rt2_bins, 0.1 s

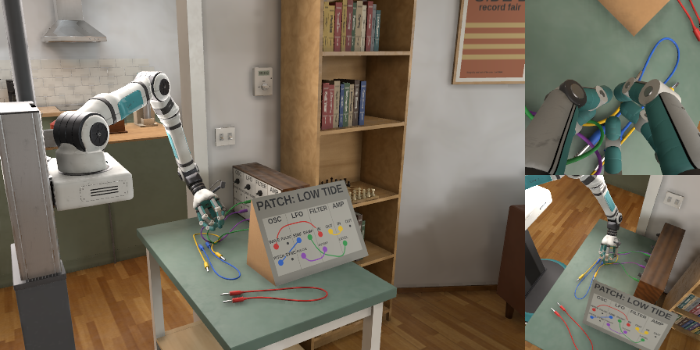R 535 154 100, 18 -70 -69, -96 1 -26, 22, tips 0 -14 146, 16 -5 147, 10 13 146, -15 22 147, -25 -9 147. Base. Camera -113 -1311 735, 48 83 -27, 86 -50 -1

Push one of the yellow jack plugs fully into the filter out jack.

0 120 126 126 129 130 119 219 128 128 128 128 128 128 128 128 128 128 128 128 128 128 128 128 128 128
